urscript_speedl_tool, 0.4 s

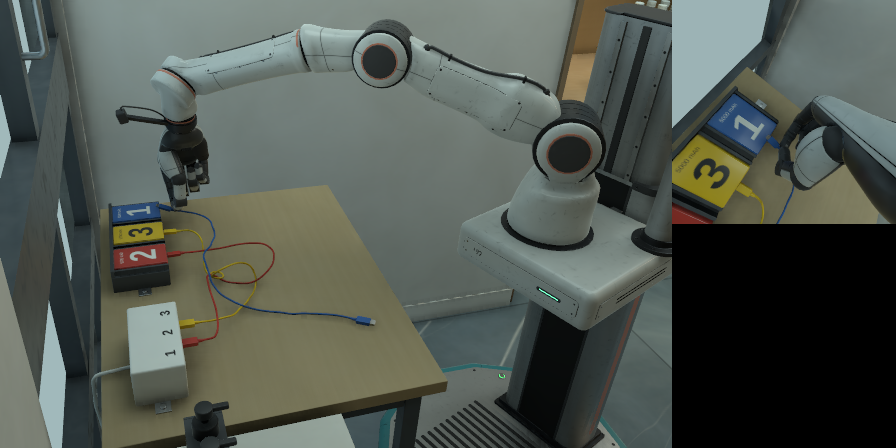R -311 735 1236, 14 89 -42, -28 45 85, 0, tips 23 58 155, 26 74 158, 10 63 96, -14 59 85, -31 57 77. Base. Camera 773, 2 52 85, 100 -4 0

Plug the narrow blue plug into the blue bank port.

speedl(in_tool([0.000, 0.000, 0.000, 0.00, 0.00, 0.00]), a=5)
rq_move(255)
set_thumb([0.001, 0.004, -0.003])
set_index([0.001, -0.003, -0.002])
set_middle([-0.001, 0.000, -0.008])
set_ring([0.001, 0.004, -0.008])
set_little([0.001, 0.001, -0.002])
set_base([0.000, 0.000, 0.000])
